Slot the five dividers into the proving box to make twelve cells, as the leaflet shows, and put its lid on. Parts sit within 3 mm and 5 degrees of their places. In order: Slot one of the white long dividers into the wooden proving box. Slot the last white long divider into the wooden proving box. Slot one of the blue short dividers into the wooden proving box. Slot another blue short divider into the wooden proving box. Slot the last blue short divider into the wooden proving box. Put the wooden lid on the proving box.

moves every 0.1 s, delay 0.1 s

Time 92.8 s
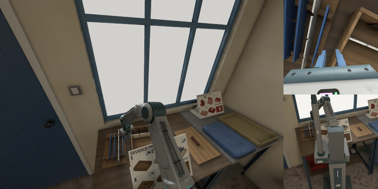C528 R465687388500600501583500556027e512572338

R469500485500519500500
R470502486500519500500
R470503486500518501500
R476505489500515501500
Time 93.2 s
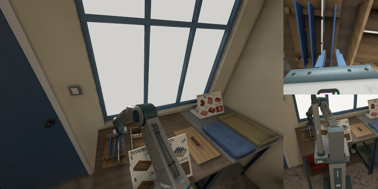C528 R453687382500600500595500532027e502572335

R484506492500511500500
R492505496
hold
R500500500
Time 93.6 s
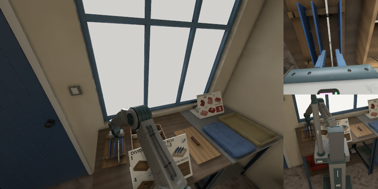C528 R449689380500600500598500522027e498574334

hold
hold
R501507500
R501514501
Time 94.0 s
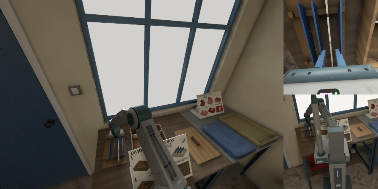C528 R449690380500600500597500522027e498574334

R501521501499500501500
R500522501
R501520500
R500515500
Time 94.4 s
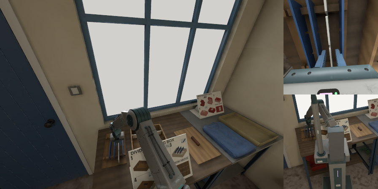C528 R449698380499600499597501522027e497579336

R500508499
hold
R501500500
hold
hold
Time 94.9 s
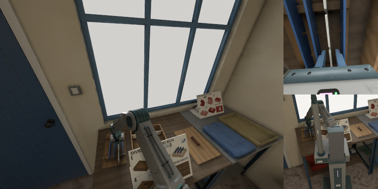C528 R449700380499600500597501522027e496581337

R500500500500500500473
hold
hold
hold
